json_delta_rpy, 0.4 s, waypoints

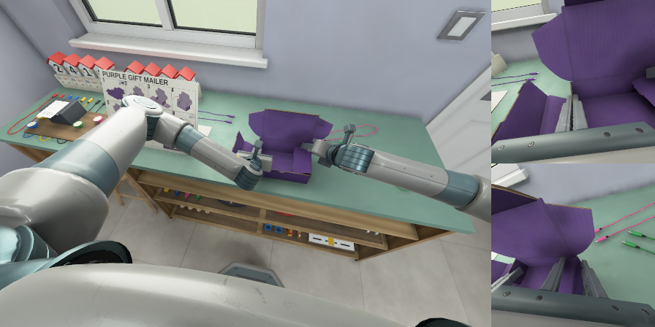R 652 -140 870, 67 30 -68, 0 -92 -40, 40. L 638 63 842, 86 0 -50, 0 -100 0, 2. Base. Head 11 54. Camera 125 14 1450, 57 12 -81, 20 -98 0

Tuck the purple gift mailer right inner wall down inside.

{"right": {"position": {"x": 1.6, "y": 2.4, "z": -20.0}, "rotation": {"roll": -9.6, "pitch": -3.0, "yaw": -0.6}, "grip": 0.25}, "left": {"position": {"x": 1.9, "y": 1.2, "z": -6.0}, "rotation": {"roll": 0.0, "pitch": 0.8, "yaw": 0.3}, "grip": 0.00}, "head": {"pan": -0.7, "tilt": -0.2}}
